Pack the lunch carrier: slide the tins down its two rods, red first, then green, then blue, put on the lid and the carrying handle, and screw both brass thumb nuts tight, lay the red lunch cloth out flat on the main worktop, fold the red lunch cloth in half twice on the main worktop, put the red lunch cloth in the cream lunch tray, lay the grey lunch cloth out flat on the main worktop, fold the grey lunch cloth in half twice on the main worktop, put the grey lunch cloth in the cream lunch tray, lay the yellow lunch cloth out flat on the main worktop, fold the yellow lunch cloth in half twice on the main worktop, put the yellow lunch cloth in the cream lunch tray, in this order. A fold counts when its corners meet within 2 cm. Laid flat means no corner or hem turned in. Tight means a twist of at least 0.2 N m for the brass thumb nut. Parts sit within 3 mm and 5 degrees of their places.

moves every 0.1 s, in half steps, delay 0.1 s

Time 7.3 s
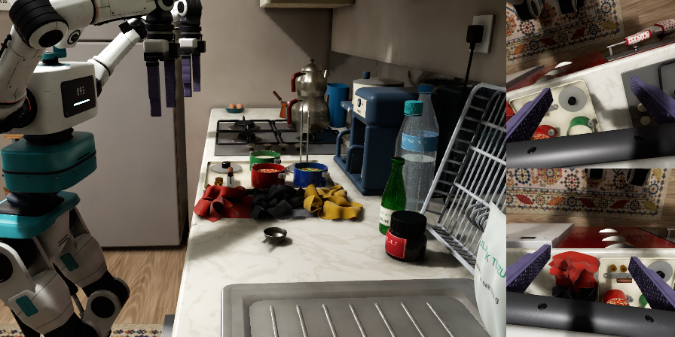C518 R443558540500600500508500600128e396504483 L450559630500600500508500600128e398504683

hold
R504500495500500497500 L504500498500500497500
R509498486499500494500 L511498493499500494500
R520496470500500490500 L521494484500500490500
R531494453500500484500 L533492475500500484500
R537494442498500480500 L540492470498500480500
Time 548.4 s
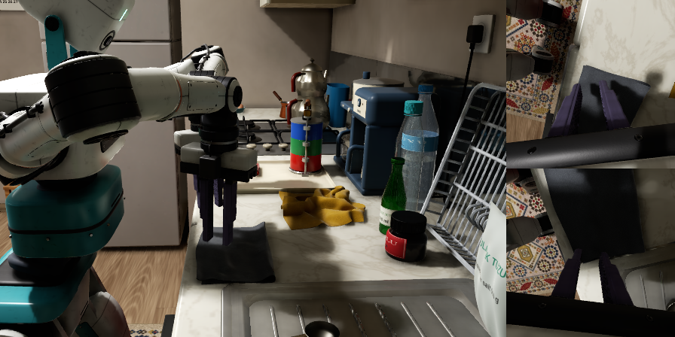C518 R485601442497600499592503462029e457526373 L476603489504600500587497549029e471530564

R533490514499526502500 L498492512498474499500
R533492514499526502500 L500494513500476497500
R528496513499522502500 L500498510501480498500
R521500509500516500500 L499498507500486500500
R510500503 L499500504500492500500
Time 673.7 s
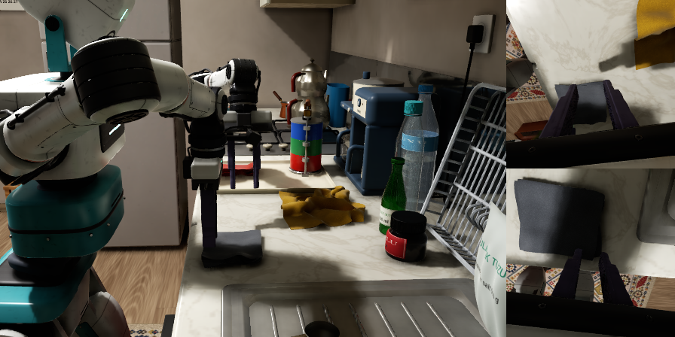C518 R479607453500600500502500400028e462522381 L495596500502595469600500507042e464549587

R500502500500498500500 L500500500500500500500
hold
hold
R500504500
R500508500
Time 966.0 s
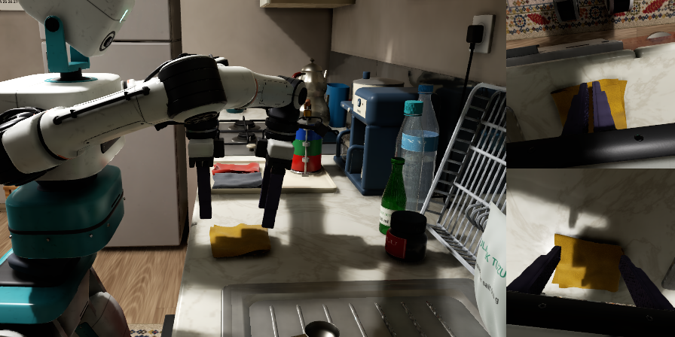C518 R507605478485599499506500400095e479528415 L475604478502600500494500600007e474536553

hold
hold
R499504502500500500497 L501502506500502500500
R496506502500500500492 L500506510500504500500
R494512501 L497512516500506503500
R494514501500500500488 L495516519499508504500
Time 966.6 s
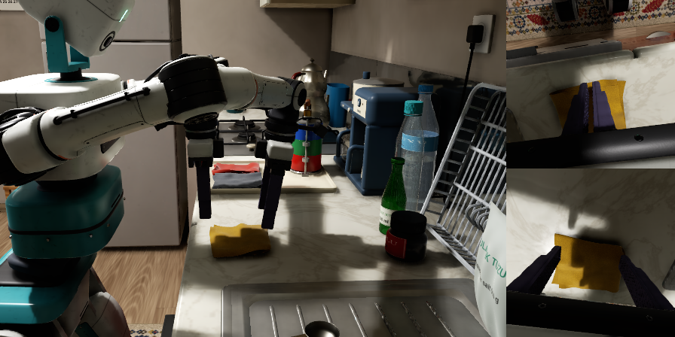C518 R506605479485599499506500400095e479528415 L475605479502600500495500600007e474537554

R496516502 L496518517499508504500
R495516503499498502495 L499518517500508503500
R494518501 L497518516500508503500
R496518499500500500500 L499518514500506503500
R497518500 L498520512500504503500
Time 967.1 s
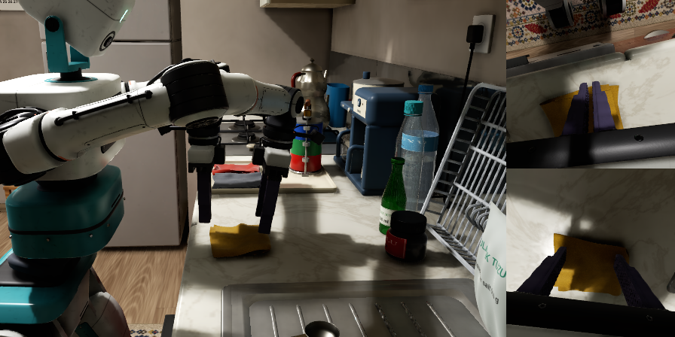C518 R505610479484599499507500400078e479530415 L474609484499600500503501600007e474541559

R497520500 L497522510e499508507
R497520500 L500522510e499504504
R497520500 L501522508
R497516500 L499520504
R497512500 L499514504
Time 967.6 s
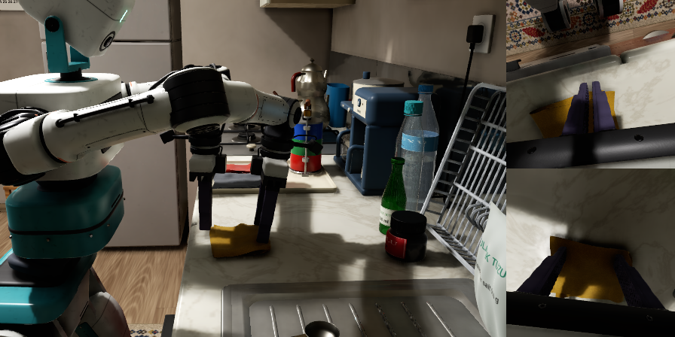C518 R504615479484599499506500400078e480533415 L474615486498600500505500600007e474543562

hold
R501502498 L500502500
hold
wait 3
R500502500
R500506500
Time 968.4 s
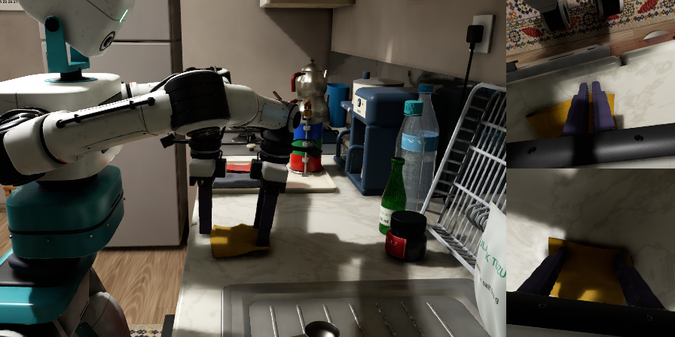C518 R504616479484599499506500400078e480533415 L474617487498600500504500600007e474544562

R500508500
R499508502
R500510500
hold
R500510500
hold
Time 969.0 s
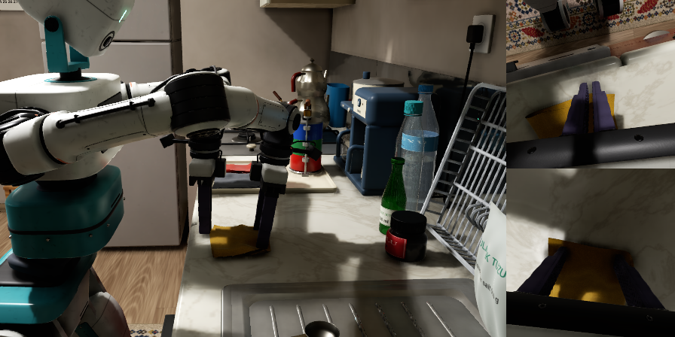C518 R504618479484599499506500400078e480534415 L473617487498600500505500600007e474544562

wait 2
R498512499
L500504500
hold
L500506500
L502506501
L502506501500500500497
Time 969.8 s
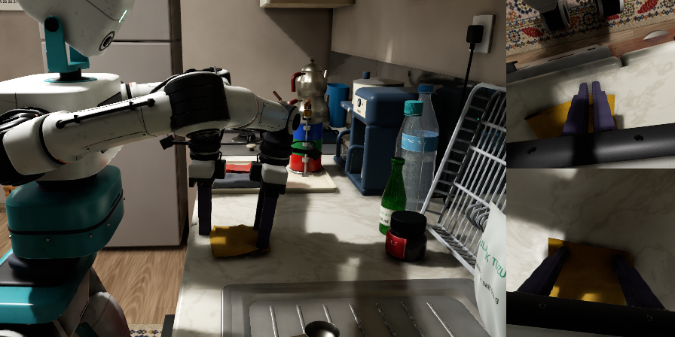C518 R504618479484599499506500400078e480534415 L473618487498600500505500600007e474544562

hold
hold
L500506500500500500508
L499506502
L499506504
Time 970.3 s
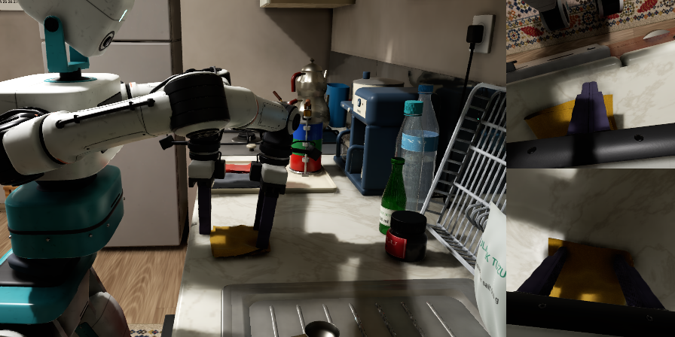C518 R504618479485599499506500400078e480534415 L473618487499600500505500600000e474544562

L499506507500500503500
L501506508
L501506511
L501506511
L501506511
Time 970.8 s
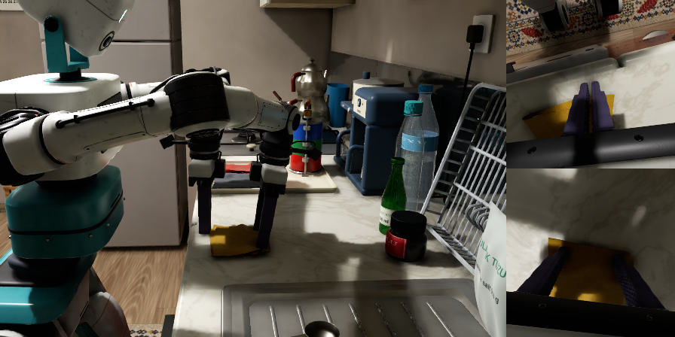C518 R504618479485599499506500400078e480534415 L473618489498600499505501600006e474545564

L501506511
L501506511
L502506510
L502506510
hold
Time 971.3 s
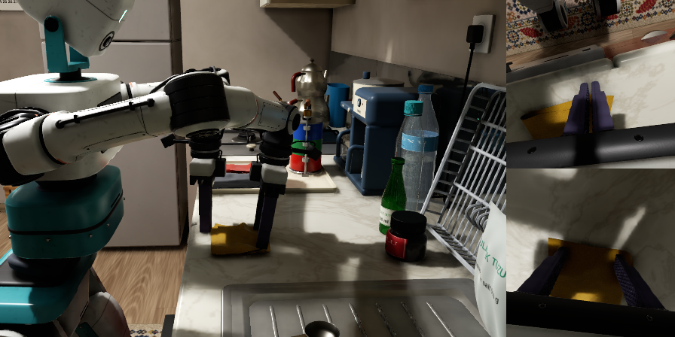C518 R504618479485599499506500400078e480534415 L473618490498600499505501600006e474545566

L501506506
hold
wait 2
L502506504
L502506507
L504506508
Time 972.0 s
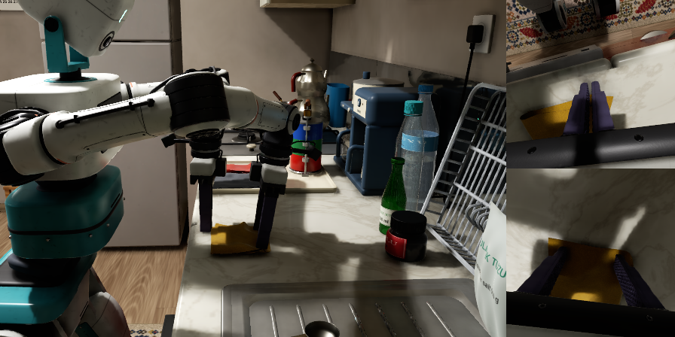C518 R504618479485599499506500400078e480534415 L473618491498600499505501600006e473545567

L502506510
L504506511
L504506511
L504506511
L503506513
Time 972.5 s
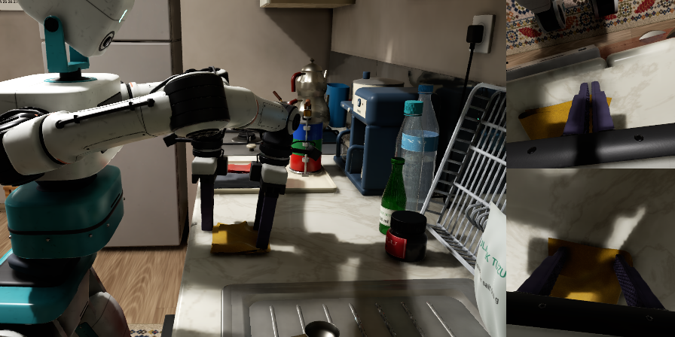C518 R504618479485599499506500400078e480534415 L474618493498600499505501600006e473545568

L502506510
hold
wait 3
L504506501
L507502501503498503500
L507494498
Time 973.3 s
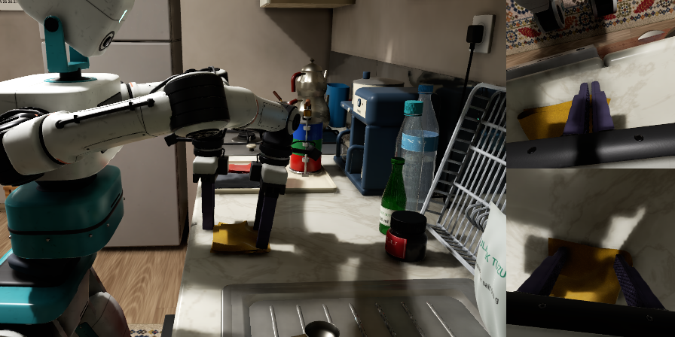C518 R504618479485599499506500400078e480534415 L475618494498600499505501600006e473545569

L504484495
L502478494
L502480494498498499500
L502482491500496497500
L502482488500496497500
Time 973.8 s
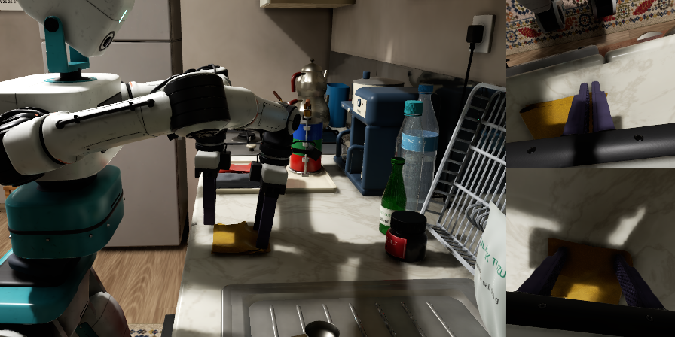C518 R504618479484599499506500400078e480534415 L475614493497600500504500600006e473543568

L501484486501496498500
L500486484501496498500
L501486483500496497500
L500486482500494497500
L499488479500496497500
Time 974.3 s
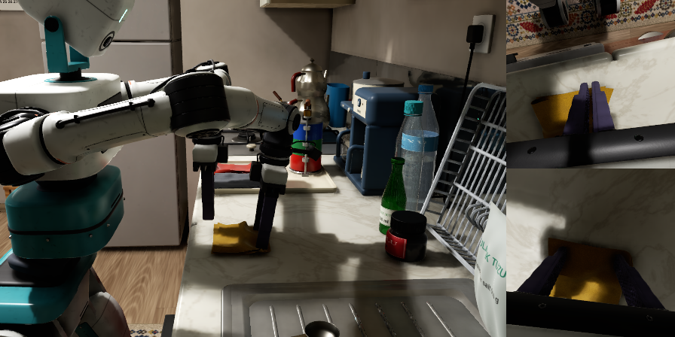C518 R504618479484599499506500400078e480534415 L475609489500600501499499600006e473540564

L500488477500496497503
L500490477500496497500
L499492476500496497500
L499494479500496497500
L500496484
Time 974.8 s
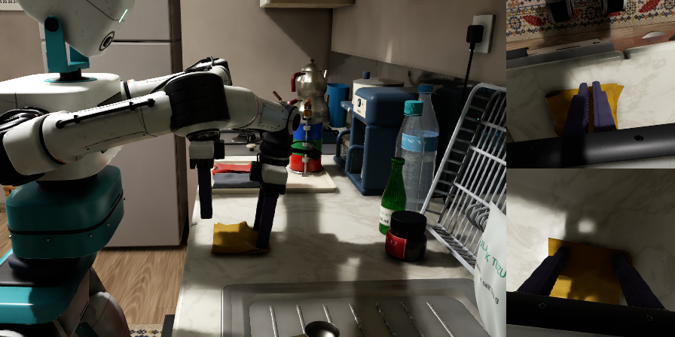C518 R504618479484599499506500400078e480534415 L475606483503600501495499600008e474538557

hold
L501500498
hold
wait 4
L503502500
hold
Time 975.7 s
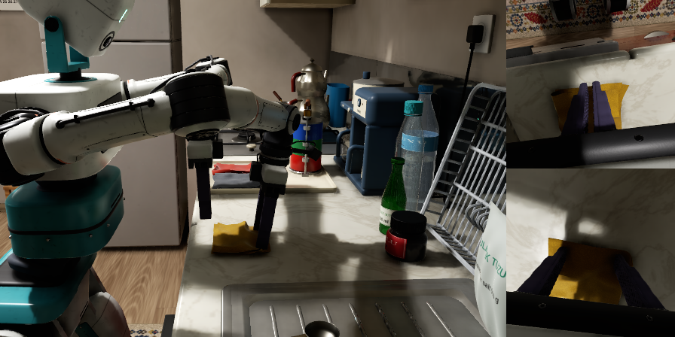C518 R504618479484599499506500400078e480534415 L475606481503600501494500600008e474537555

hold
hold
L501504496
L502506491500500503500
L503510487
L504514485499502504500
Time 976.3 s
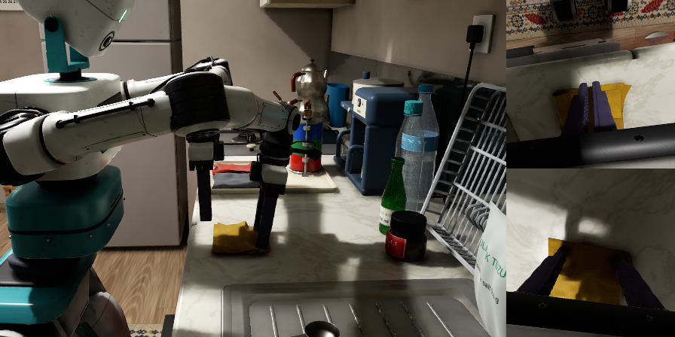C518 R504618479484599499506500400078e480534415 L475607479502600501494499600008e475538554

L504516485
L504516485499502504500
L503516487
L503518490499502502500
L503518490499502502500
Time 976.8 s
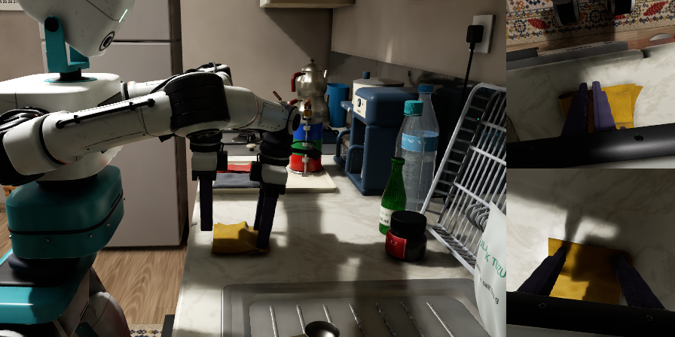C518 R504618479484599499506500400078e480534415 L476611476499600500496500600008e476541551

L503518493500502503500
L504520495
L504520495
L503516497
L503512497e500500500
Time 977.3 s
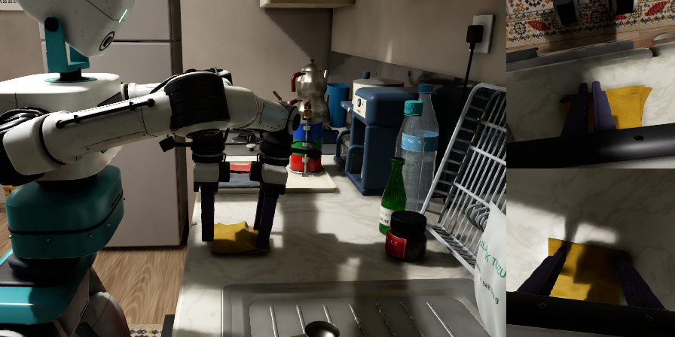C518 R504618479484599499506500400078e480534415 L476616474498600500497499600008e476544549

Le500496497
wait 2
L500502500
hold
L502504501
L502506501
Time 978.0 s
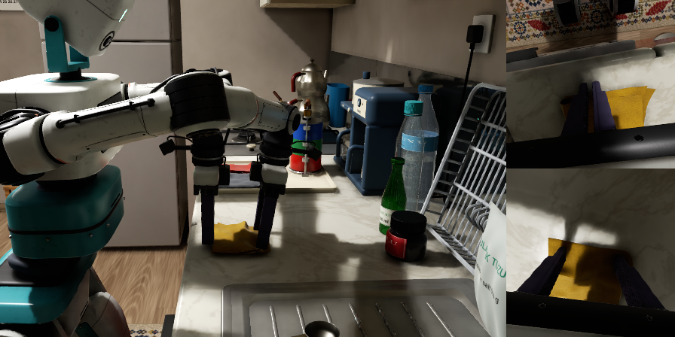C518 R504618479484599499506500400078e480534415 L476617473498600500497500600008e476544548

L502506501500500500497
L500506500
L500506500
L500508500500500500508
hold
